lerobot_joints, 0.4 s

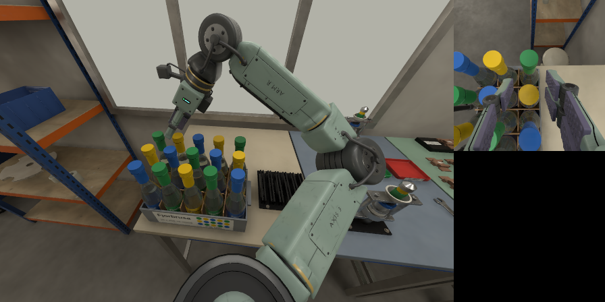R joints 45 99 -49 113 -57 88 -8, 582 195 271, 1 57 -82, 100 -2 0, 46. Torso joints 610. Base. Head 6 42. Camera 239 9 506, 74 8 -67, 11 -99 0
{"j1.pos": 44.9, "j2.pos": 98.8, "j3.pos": -49.3, "j4.pos": 112.8, "j5.pos": -56.8, "j6.pos": 87.8, "j7.pos": -7.9, "grip.pos": 38, "t1.pos": 610.0, "forward.pos": 0.0, "left.pos": 0.0, "turn_left.pos": 0.0, "pan.pos": 6.1, "tilt.pos": 42.1}

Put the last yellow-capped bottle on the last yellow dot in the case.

{"j1.pos": 49.1, "j2.pos": 103.0, "j3.pos": -42.9, "j4.pos": 105.8, "j5.pos": -52.4, "j6.pos": 94.3, "j7.pos": -7.6, "grip.pos": 38, "t1.pos": 609.8, "forward.pos": -0.2, "left.pos": 0.2, "turn_left.pos": 0.0, "pan.pos": 6.0, "tilt.pos": 42.0}
